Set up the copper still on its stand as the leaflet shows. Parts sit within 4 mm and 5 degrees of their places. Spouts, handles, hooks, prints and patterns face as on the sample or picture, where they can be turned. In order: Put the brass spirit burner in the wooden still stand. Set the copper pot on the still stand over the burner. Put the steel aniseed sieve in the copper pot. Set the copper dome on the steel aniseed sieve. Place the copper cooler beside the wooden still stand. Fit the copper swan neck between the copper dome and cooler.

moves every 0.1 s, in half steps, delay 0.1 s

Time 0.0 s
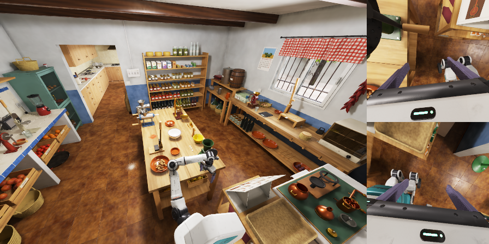C534 R630735256500600500557500418128e595689193 L556759411500600500557500418128e483708401

hold
R500496500 L500496500
R500486500e500486500 L500486500e500486500
R500474500e500472500 L500474500e500472500
R500464500e500462500 L500464500e500462500
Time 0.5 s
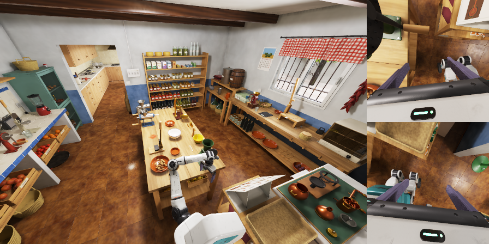C534 R630732256500600500557500418128e595686193 L556756411500600500557500418128e484705401

R500454500e501458502 L500454500e502458499
R500448500e499456503 L500448500e501454497
R500454500e499458503 L500454500e501458497
R500464500e500462500 L500462500e500462500
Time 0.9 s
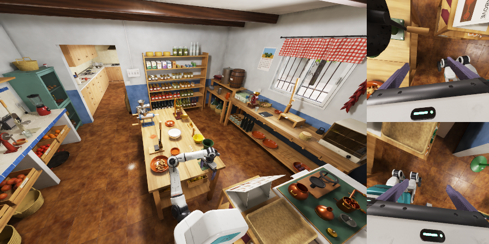C534 R630721256500600500557500418128e595676194 L556745411500600500557500418128e484696401

R500464500e502462499 L500464500e500462500
R500462500e500460500 L500462500e500462500
R500460500e500460500 L500460500e500462500
R500460500e500462500 L500462500e500462500
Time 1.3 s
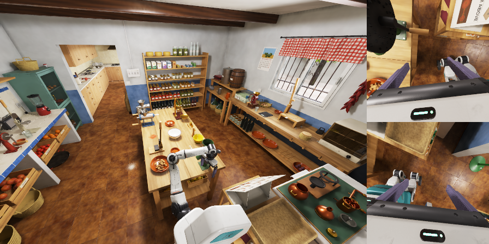C534 R630713256500600500557500418128e595667194 L556736411500600500557500418128e484687401

R500462500e500462500 L500464500e500462500
R500464500e499462498 L500464500e500462500
R500462500e500462500 L500460500e500460500
R500462500e500462500 L500462500e500462500
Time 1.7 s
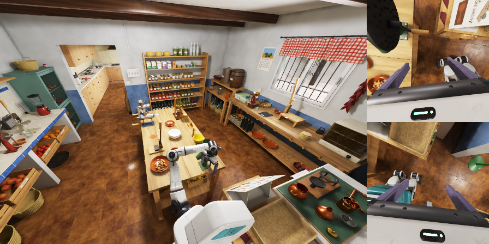C534 R630704256500600500557500418128e595659194 L556728411500600500557500418128e484678401

R500464500e500462500 L500462500e500462500
R500470500e501464497 L500468500e499464503
R500480500e502470495 L500480500e497472503
R500492500
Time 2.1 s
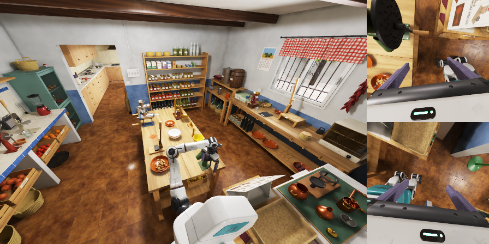C534 R630697256500600500557500418128e595651193 L556721411500600500557500418128e484671401

hold
hold
hold
hold
L498494494504496499500
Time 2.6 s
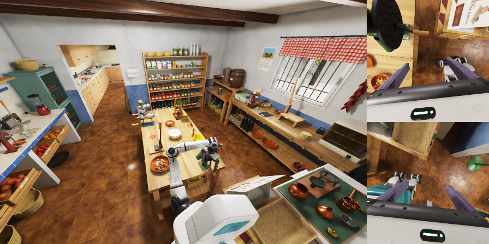C534 R630697256500600500557500418128e595651193 L556721411500600500557500418128e483670401

L493488488509490496500
L488480481512482493500
L484476476516476491500
L483474473518474491500
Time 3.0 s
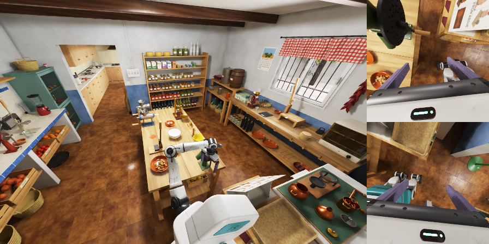C534 R630697256500600500557500418128e595651193 L554718408504600508565504424128e478669400

L482472471518474491500
L482470471520474492500
L482470471520474492500
L482470471518474491500
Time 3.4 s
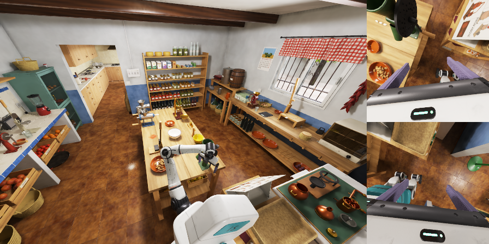C534 R630697256500600500557500418128e595651193 L550712401507597525580509440128e473666395

L480472471518474491500
L480472471518474491500
L482470471518474491500e487458458
L480468471520472492500e489452451
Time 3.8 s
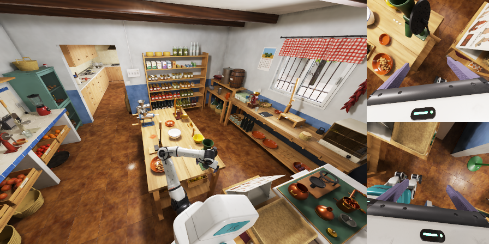C534 R630697256500600500557500418128e595651193 L546705395508591540591510459128e470659388

L479470470520472492500
L479470470518474491500
L478470472518474491500
L477470470520474490500
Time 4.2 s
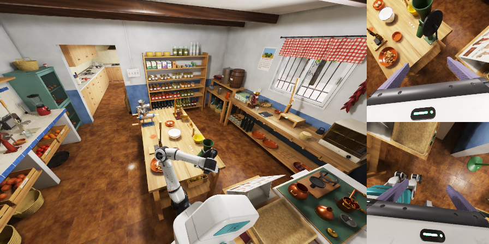C534 R630697256500600500557500418128e595651193 L541698388504583556598508481128e470650378

L479468470518474491500
L480470471516476491500
L483474474517478493500
L486482482511484496500e507482469
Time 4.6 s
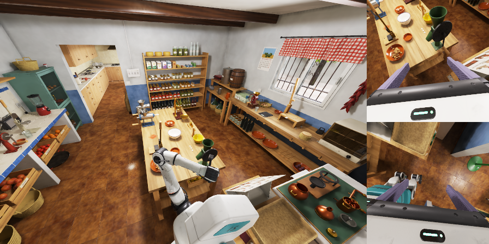C534 R630697256500600500557500418128e595651193 L537692381498574567600502501128e470643365

L491488488507490497500e509494494
hold
hold
hold
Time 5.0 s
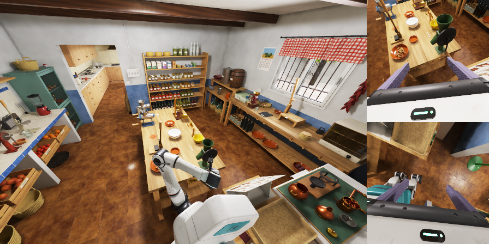C534 R630697256500600500557500418128e595651193 L535690379494570571600500508128e471642365

hold
R501500497
R502500495502502499500 L500500500
R505498491504504499500
R506498487506506498500
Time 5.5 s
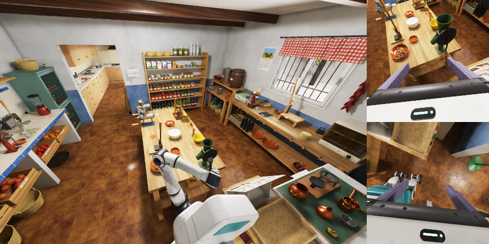C534 R630697255500600501556501417128e595652192 L535690379494571571600500508128e471642365

R508498482506508500500e490510480
R511500478508508499500e487514477
R512500476510510498500e488520470
R513502473512512497500e488526466
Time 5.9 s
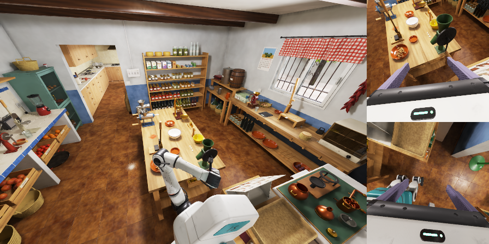C534 R632697251502600507551505414128e592655186 L535690379494571571600500508128e471642365

R514504471514512497500e488530464
R516506470514512498500e490536463
R516508470517514500500e491542463
R517512472517514500500e491546463
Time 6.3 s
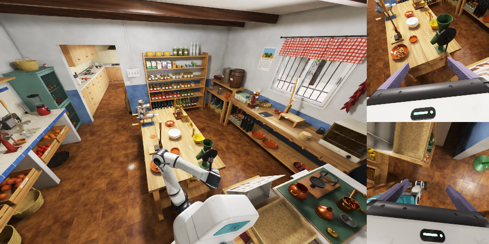C534 R636698245504598518542515411128e590664177 L535690379494571571600500508128e471642365

R516516474517512500500e495550465
R516520481518510501500e499554466
R516524487520508503500e505558470
R517526493520506503500e509562473
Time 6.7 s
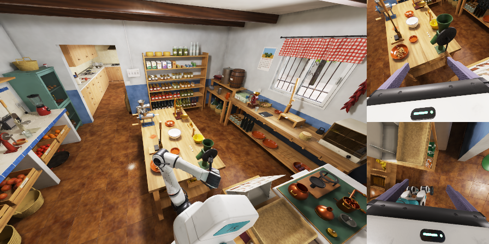C534 R639702240505594532534529411128e590676170 L535689379494571571600500508128e471642365

R515526500519504503500e515564479
R517526510518502501500e523562487
R515526522518498501500e529564493 L500500500
R513526532516496502500e534560499
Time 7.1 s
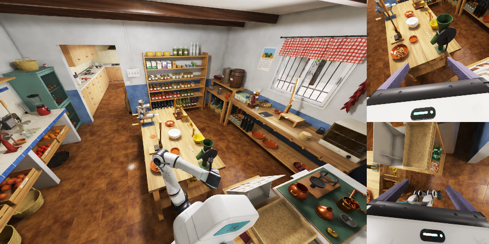C534 R643708241505588547532543415128e595691166 L535690379494571571600500508128e471642365

R510524541514494503500e542556507
R507518551513490501500e546548514
R504514559511486500500e551542520
R500512565508484499500e556532527 L500500500
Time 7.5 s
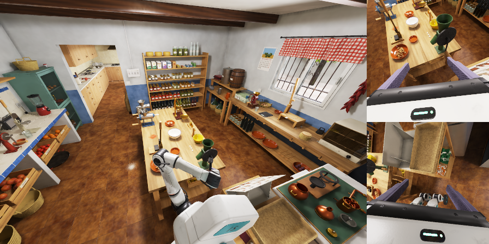C534 R645712251500582557536553423128e605702169 L535689379494571571600500508128e471642365

R496506571506484498500e556526533
R491500575505484496500e555516540
R489498574501482493500e551502540 Le499498498
R484496569498482490500e545488542
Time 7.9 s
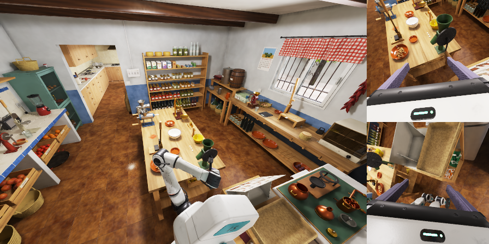C534 R643714267494580559546555431128e617706177 L535689379494571571600500508128e471642364

R480490573495482487500e547476548
R480490568493484488500e544470549
R480492558492486486500e532464543
R481490551491486484500e526462539
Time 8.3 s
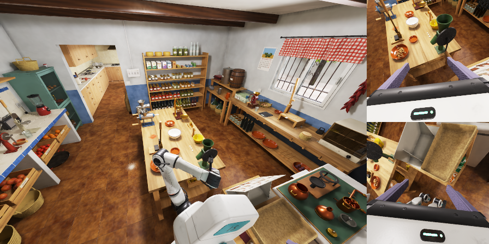C534 R639712282494584555560547435128e627699188 L535690379494571571600500508128e471642364

R483490543491488482500e519456537
R483492539490492480500e512450534
R487490533490494480500e506450532
R491492525488494481500e503450529
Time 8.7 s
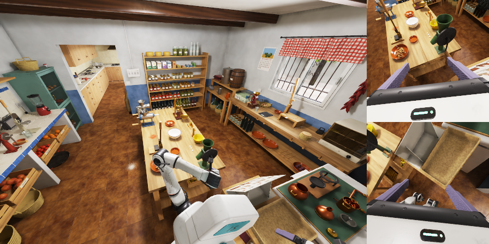C534 R635710291502588547571532437128e630689196 L535689379494571571600500508128e471642364

R493494520489496483500e497452525
R496492517491498482500e494454522
R499492513491500482500e492458518
R500492511491500484500e490460517
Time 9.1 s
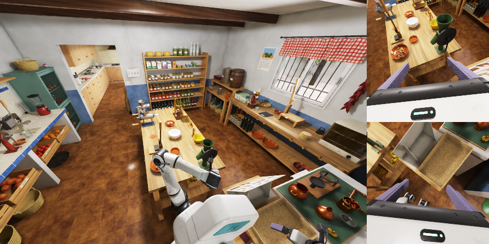C534 R634708296514591540576516437128e629678201 L535689379494571571600500508128e471642364

R500494506492500486500e488466513
R501494504494500490500e488470509
R503494503494502491500
R503496501496502491500e491480506
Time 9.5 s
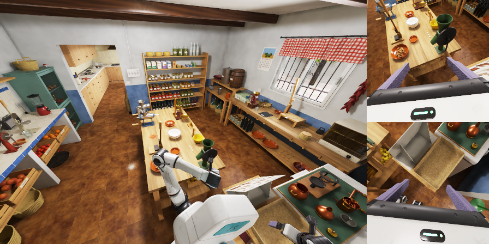C534 R634707297523591534577505436128e627671204 L535689379494571571600500508128e471642364

R502498499497500493500
R502498499499500496500
hold
hold
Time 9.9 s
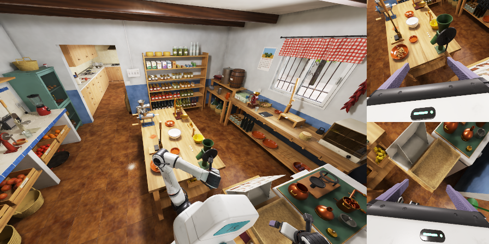C534 R635706297528591532576500435128e626669205 L535689379494571571600500508128e471641364

hold
hold
B500500502
B500500506
B500500511
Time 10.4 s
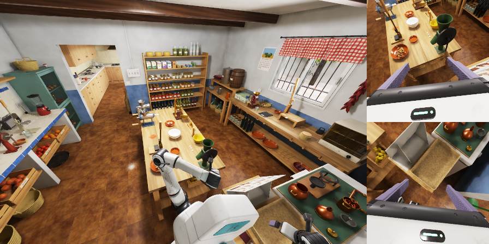C534 R635707298527591532576500436128e626669205 L535689379494571571600500508128e471641364

B501500517
B501500524
R501500502 B501500529
L498500501 B500500534
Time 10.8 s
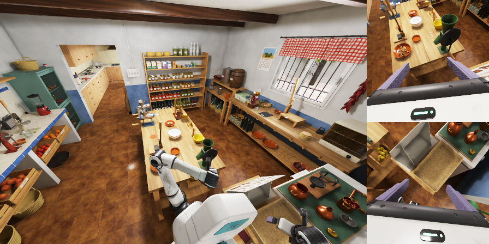C534 R634707305525591534580500440128e631669213 L529689380490571570599500514128e465641360

B501500540
R498500501 B501500545
B501500549
B501500554
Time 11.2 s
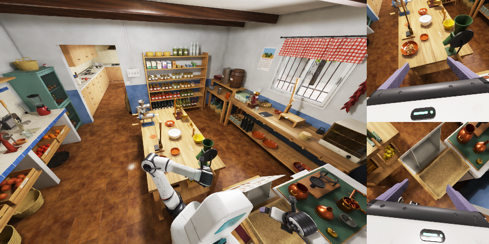C534 R630707319521591537587500451128e640669229 L516689380481571568596500527128e454642352

B502500558
B502500562
R501500502 L500500500500498500500 B501500566
B501500570
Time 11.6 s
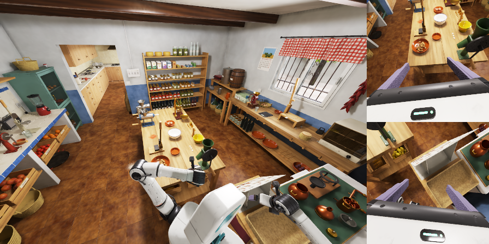C534 R621707339513591540595500468128e648669253 L498689378469571563590500544128e442642338

L497500499 B502500573
B502500575
B502500577
B502501579
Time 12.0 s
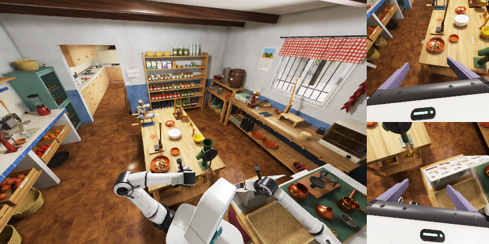C534 R605707361504591542600500491128e651669284 L476690370454571554577500564128e431642318

B502501581
R498500501 B502500582
B502500582
B502500583
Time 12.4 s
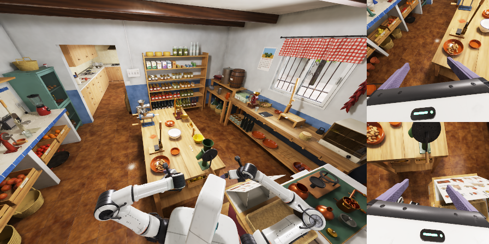C534 R582707380493591542599500516128e645669317 L455690356442571541558500581128e425642295

B502500583
B502500582
B502500581
B502500580
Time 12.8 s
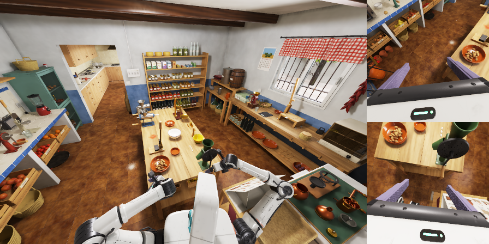C534 R555707392483591538591500541128e632669348 L438690337434571525535500594128e425642270

B502500578
B501500576
B501501574
B502501571
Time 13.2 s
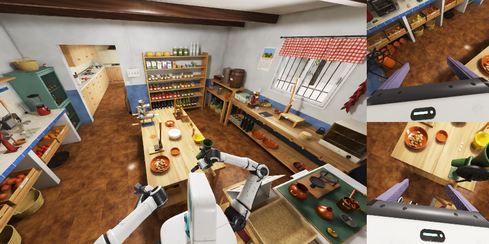C534 R527707397474591533579500562128e613669373 L427690315430571508512500599128e430642247

B502500567
B502500564
B501500560
R502498499 B501500556
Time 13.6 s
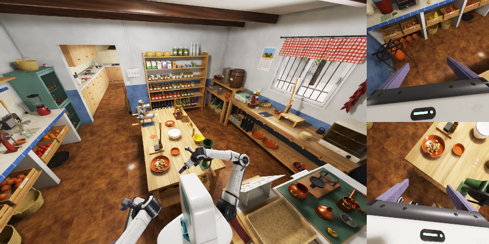C534 R503707396468591527564500577128e593669390 L422689296429571493491500600128e439642230

L500500500 B501500551
B501500546
L501500502 B501500541
B501500537
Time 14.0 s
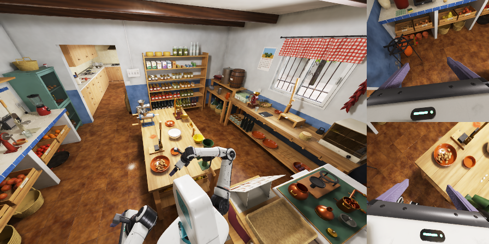C534 R486706392464591522552500586128e576669399 L421690280431571483476500597128e447641219

B501500532
B501500526
B500500520
B500500514
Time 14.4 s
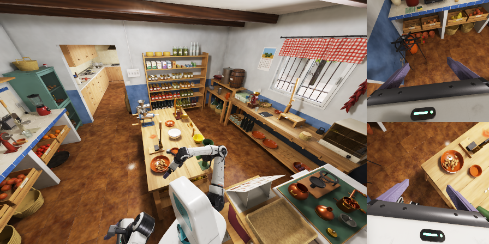C534 R475706389462591518543500590128e566669403 L421690271433571476467500594128e453641213

R503500501 L501500502500502500500 B500500508
hold
L500500500500500500500
hold
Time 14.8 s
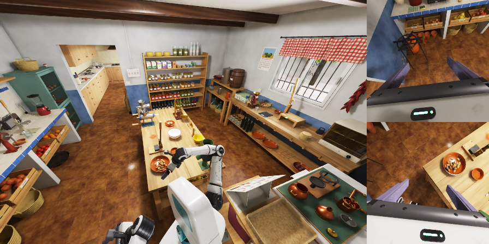C534 R473706388461591517541500591128e565669404 L422690269434571476466500594128e454642212

L500500500
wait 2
R499498498
R493492488500502500500
R485484474501506502500
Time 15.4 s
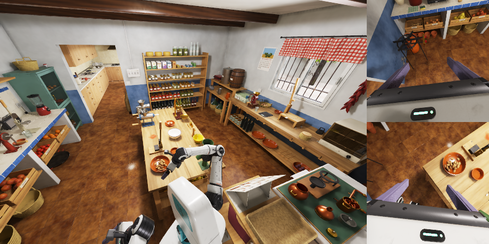C534 R473706387462591518542500591128e564668404 L422689269434571475465500594128e454641212

R474474457503510503500
R466466442503512503500
R462462433501514504500e449442460
R459460430502514506500e449440449
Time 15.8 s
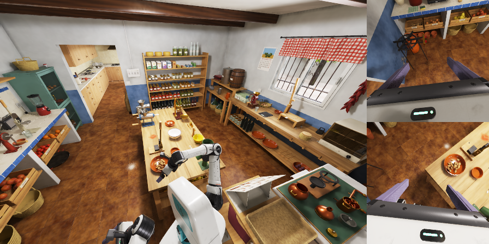C534 R466699375462589523550499586128e554658397 L422690269434571475465500594128e454641212

R459456430502514506500e447442444
R459458430502514506500
R464462437502514506500
R469468445501512504500
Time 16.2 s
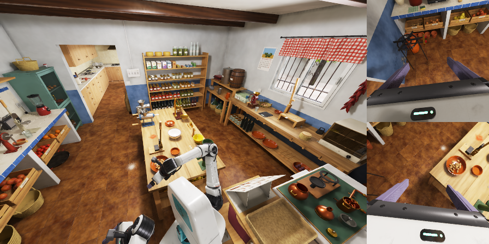C534 R457690359461587530560500580128e542646384 L422690269434571475465500594128e454641212

R477476460501508504500
R486486476501504502500
R494494490501502502500
hold
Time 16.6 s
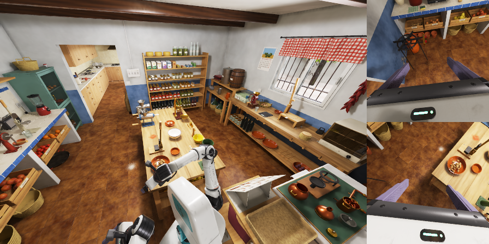C534 R454686353462586532564500577128e537643378 L422690269434571475465500594128e454641212

R500500500
hold
hold
B505500506
B514500518
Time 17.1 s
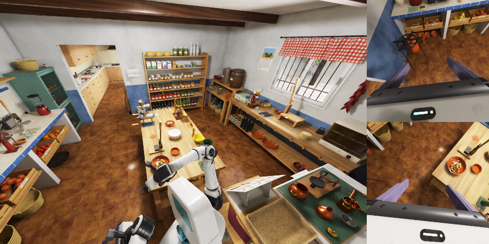C534 R453686353461586532563500577128e536643378 L422689269434571475465500594128e454641212

B523501531
R493502503 B532501542
L497502499 B540502552
R497502499 B546502561
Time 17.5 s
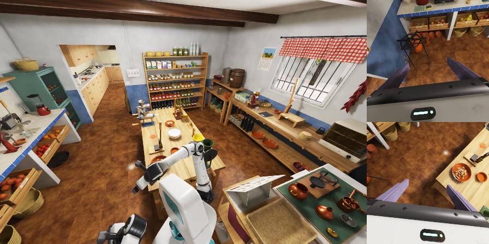C534 R434686352457586527553500585128e513643387 L413689265437571467453500588128e452642212

B550503568
B553504572
L499500498 B555504573
B556504573
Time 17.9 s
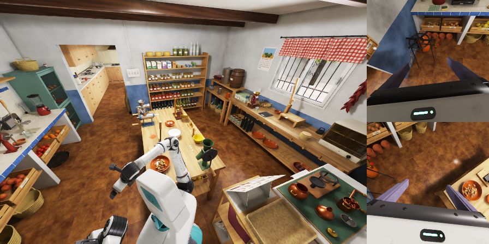C534 R401686344452586517533500594128e471643396 L400690254446571454435500576128e450642211

B554504572
B550503567
B545502560
B539502552
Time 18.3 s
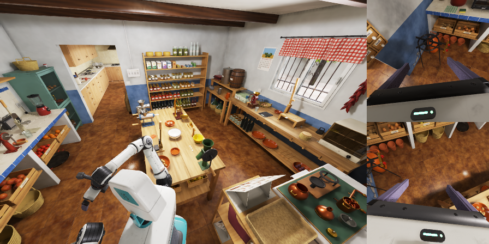C534 R372686330450586507513500599128e430643395 L390690242457571444421500561128e448642210

B531502543
B523501531
R504498500 B514500518
R503498503 B506500507
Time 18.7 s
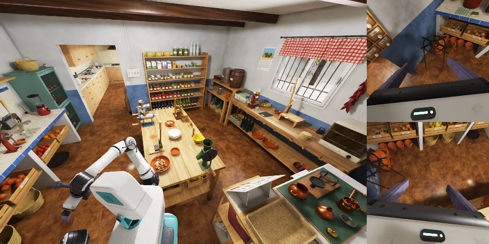C534 R359686321450586502503500600128e410643392 L386690235463571440415500552128e447642209

L501498504 B511500501
B525500500
B537500501
B537500501
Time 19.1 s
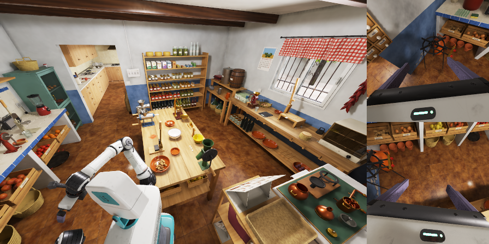C534 R350686321449586501502500600128e400643392 L377689235463571440415500552128e438641210

L497502499 B527500501
R509496501 B511500500
B504500496
B508500489
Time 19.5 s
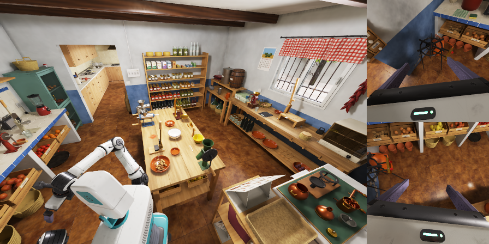C534 R343686321449586502503500600128e393643392 L369690236463571440415500552128e429641210

B517500483
B526499477
B533499471
B538499465
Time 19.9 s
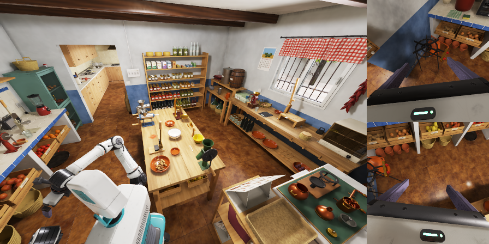C534 R333686329450586505510500600128e388643396 L354690241459571442419500558128e412641212

B543499460
B549498455
R499502503 L497500503 B554497451
L497500503 B557497447
